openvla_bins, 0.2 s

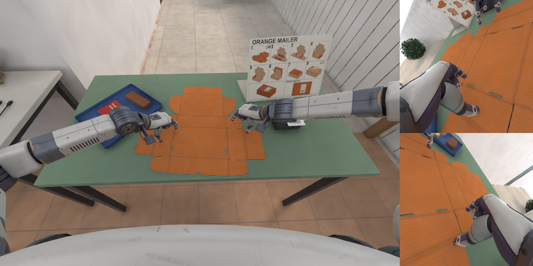R 181 -38 725, -10 49 87, -69 -66 30, 49, tips 15 3 126, 15 90 127, 6 44 73, -10 40 65, -22 39 58. L -136 0 698, 10 50 86, -71 65 -29, 51, tips 15 -1 124, 15 -90 126, 6 -43 74, -10 -40 66, -21 -39 60. Base. Head 0 55. Camera 1404, 0 -58 -82

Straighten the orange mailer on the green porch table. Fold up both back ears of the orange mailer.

130 122 134 129 118 114 120 128 129 124 128 126 123 128 128 129 128 128 129 128 128 130 122 116 139 128 140 146 120 128 126 125 128 130 125 128 128 128 128 128 128 128 128 128 128 128 128 128 128
